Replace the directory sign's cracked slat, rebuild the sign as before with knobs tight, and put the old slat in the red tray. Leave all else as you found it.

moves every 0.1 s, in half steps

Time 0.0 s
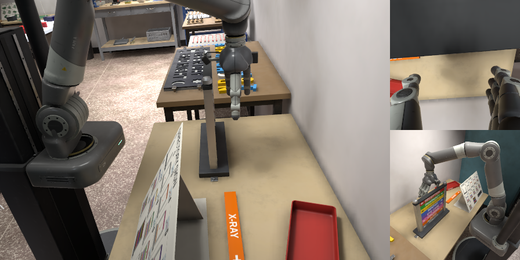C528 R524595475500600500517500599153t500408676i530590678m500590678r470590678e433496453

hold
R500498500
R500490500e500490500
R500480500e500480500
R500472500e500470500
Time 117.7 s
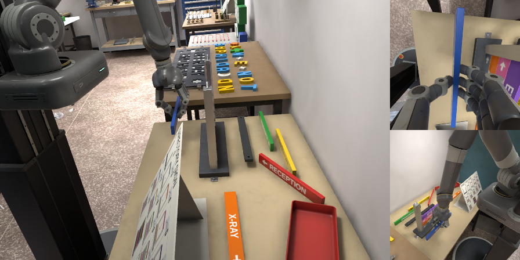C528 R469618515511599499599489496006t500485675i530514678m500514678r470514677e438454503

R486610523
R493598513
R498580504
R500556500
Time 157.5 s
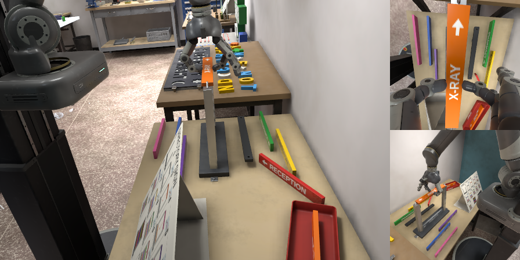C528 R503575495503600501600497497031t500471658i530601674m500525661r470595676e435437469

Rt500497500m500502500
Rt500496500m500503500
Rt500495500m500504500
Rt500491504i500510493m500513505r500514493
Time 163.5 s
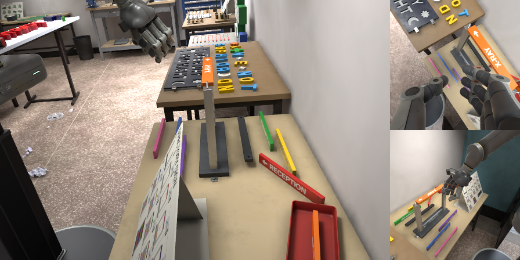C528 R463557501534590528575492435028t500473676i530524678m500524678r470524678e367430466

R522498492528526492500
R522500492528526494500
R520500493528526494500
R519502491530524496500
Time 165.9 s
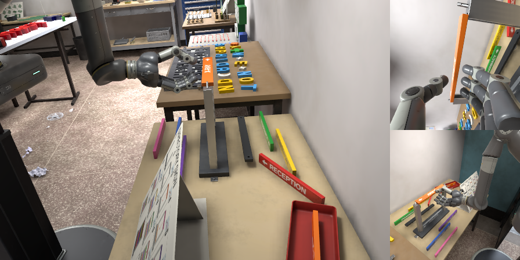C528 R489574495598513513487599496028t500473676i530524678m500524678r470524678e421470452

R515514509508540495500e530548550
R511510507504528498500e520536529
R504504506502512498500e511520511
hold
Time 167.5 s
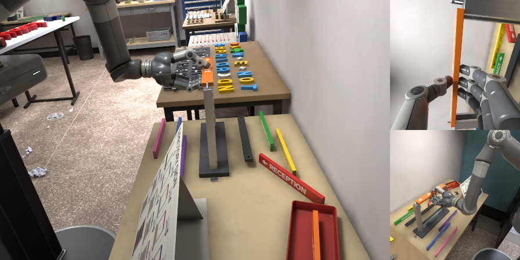C528 R500575496599511497489599500010t500483675i530517677m500516677r470516677e427481451

Rt500497501i500498501m500501501r500502501
Rt500498501i500497501m500503500
Rt500510496i500496498m500495498r500495498
Rt500523489i500490495m500488495r500487495
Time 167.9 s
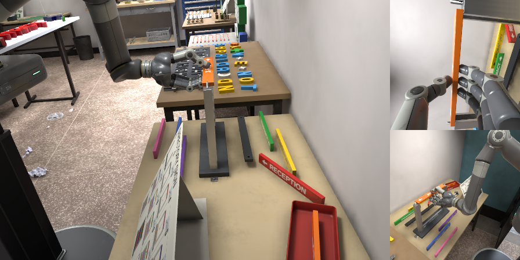C528 R500575496599511497489599500009t500483675i530515678m500515677r470515677e427481451

Rt500532483i500485493m500482493r500481493
Rt500529484i500485493
R500492500e499498490
R500476500t500528485e494494470
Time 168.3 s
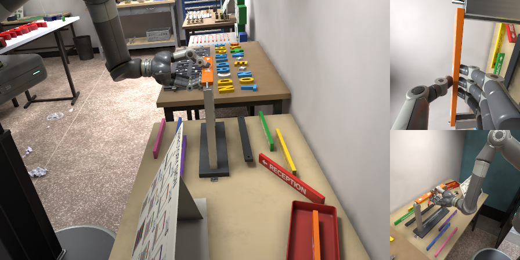C528 R500574496599511497489599500006t500485674i530514677m500514677r470514677e427481450

R500466498i500485494e490488467
R500464498e486480477
R498470500500492500500
R494484500498478500500
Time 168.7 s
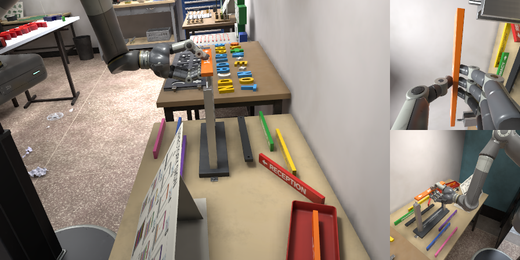C528 R499567496599511501489599499006t500485674i530514677m500514677r470514677e424477444

R490492495494466502500
R489496493490460503500
R490492495486456503500e456458449
R490492497480452505500e451452457
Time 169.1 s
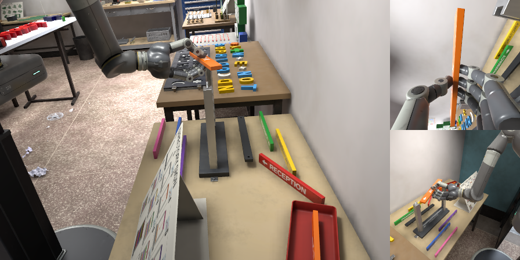C528 R497566496594515530489599487006t500485674i530514677m500514677r470514677e417470433

R490492495476452504500e449454459
R491492493474452502500
R494490494470452498500
R498490494468454496500
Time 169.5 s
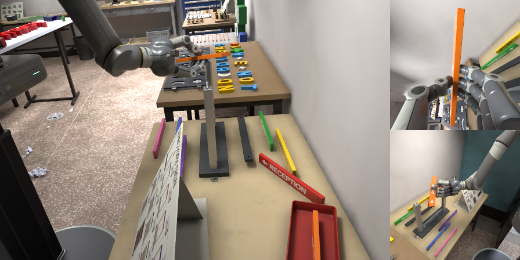C528 R495564496579524556497593464006t500485674i530514677m500514677r470514677e407461425

R498490496465458492500
R500488496461462489500
R502488496459466487500
R504488500455472483500
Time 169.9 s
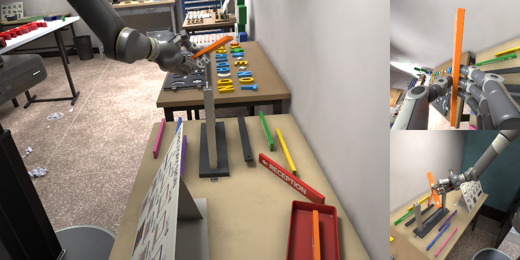C528 R495562495565536567518578440006t500485674i530514677m500514677r470514677e401455426

R506488502449476482500
R506488504445476482500
R508488503439476484500t500527485r500483492e469460548
R508492503431474487500
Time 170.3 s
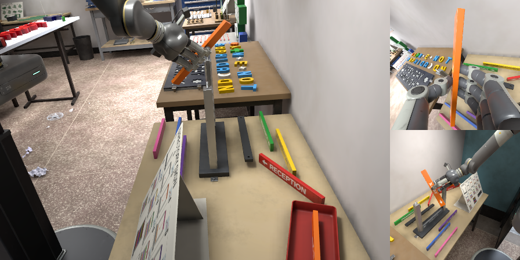C528 R496560495559556558540542419006t500485674i530514677m500514677r470513677e395447435

R508492501435474488500e476466560
R508492503449476493500e484474565
R508496501460480499500e491482569
R506498502462480501500
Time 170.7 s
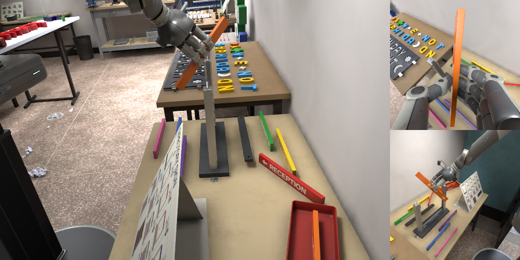C528 R498559495552573544557508418006t500485674i530514677m500514677r470513677e392441449

R506498504462478501500
R506496502464476502500
R506498502466474504500
R506500502466472506500
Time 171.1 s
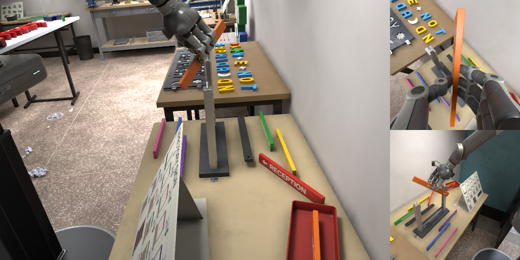C528 R499559496544584533572489431006t500485674i530514677m500514677r470513677e391440462

R506502502464472506500
R508502503461462511500
R510502503455450515500
R512506501453442521500
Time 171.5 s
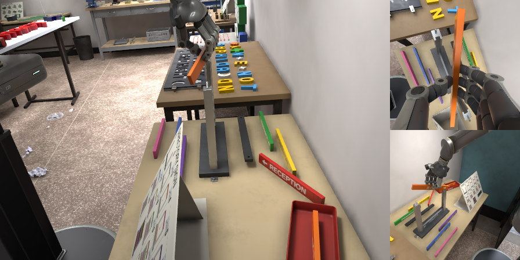C528 R501559496528595516591479464006t500485674i530514677m500514677r470513677e395444473

R512506503456436525500
R510512501465448522500
R504522502483474513500
R500528500
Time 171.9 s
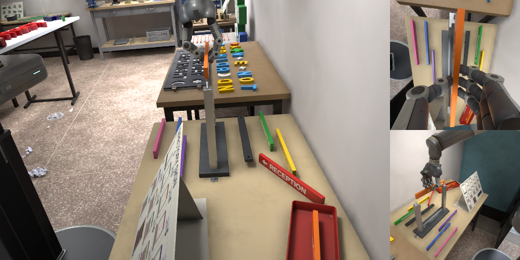C528 R503563496513599503599487496006t500485674i530514677m500514677r470513677e404453480

R498524500i500486494m500484493
R498516500
hold
R500500500
hold
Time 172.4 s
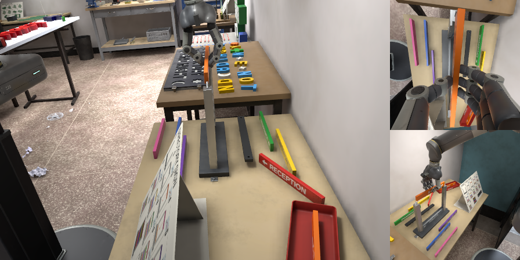C528 R502566496513599503599488496006t500485674i530514677m500514677r470513677e406454480

hold
R500508500502498502500
R500514498502496502500
R500516498
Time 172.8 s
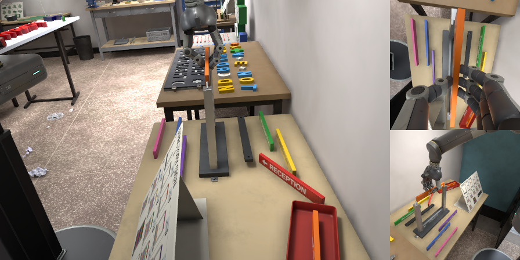C528 R502567496512599504599488497006t500485674i530514677m500514677r470513677e407455480

R500514498
R498510498
R500506494
R500504496498500500500
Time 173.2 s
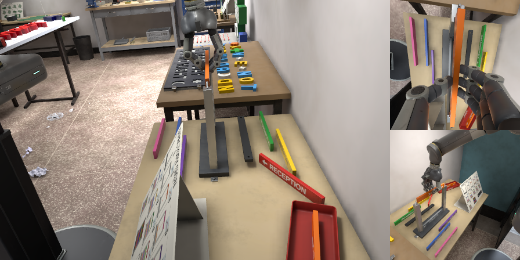C528 R503570495512599504599488497006t500485674i530514677m500514677r470513677e407456479

R500504498
R500510502496500500500
R500514502494500500500
hold
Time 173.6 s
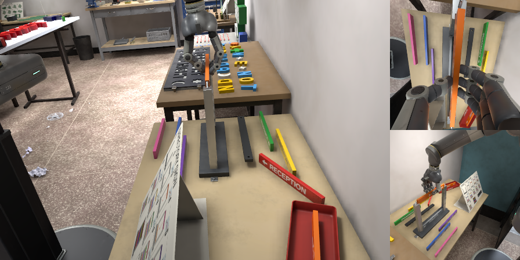C528 R502572495511599501599489498006t500485674i530514677m500514677r470513677e408457481

hold
hold
hold
R500538500t500527486i500486495m500483493r500483492
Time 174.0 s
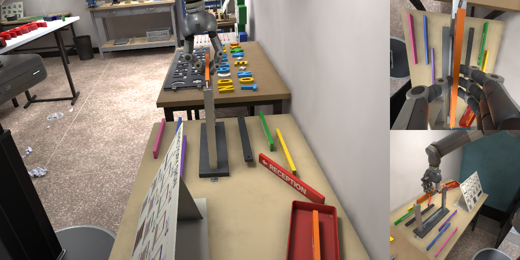C528 R503573495512599501599488498006t500485674i530514677m500514677r470513677e408457481

R500576500
R500600500
R498606500
R498608500
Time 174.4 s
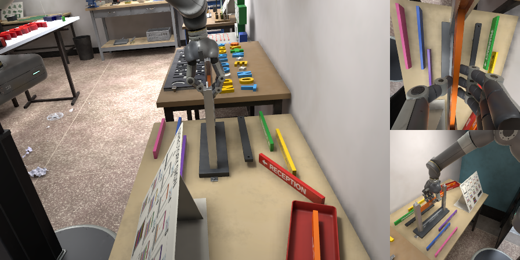C528 R502595495511599500599489498006t500485674i530514677m500514677r470513677e415466483

R498608500
R500608500
R500606500
R500600500
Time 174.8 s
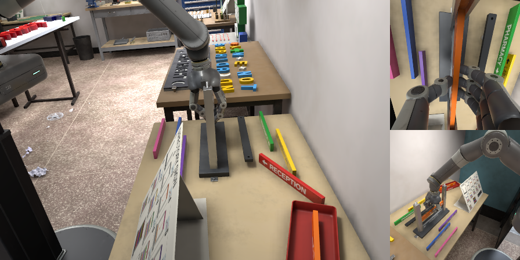C528 R502619495511599500599489498006t500485674i530514677m500514677r470513677e423480485

R500588500
R500562500
R498538500t500520491i500489496m500487495r500487495
R498516500t500507497i500496498m500496498r500495498
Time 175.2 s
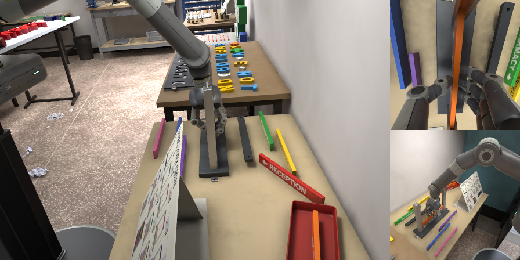C528 R502631496511599501599489498006t500485674i530514677m500514677r470513677e428490485

R500504500t500499500i500501500m500501500r500501500
Rt500498500i500502500m500502500r500502500
Rt500497500i500503500m500503500r500503500
Rt500496500i500504500m500504500r500504500
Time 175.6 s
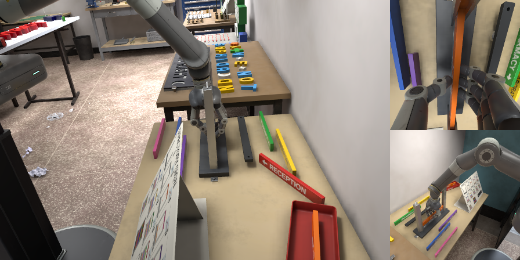C528 R502632496511599501599489498012t500482675i530517678m500516677r470516677e428490485

Rt500493500i500506500m500506500r500507500
Rt500494501m500505501r500506501
Rm500504501
Rr500502501
hold
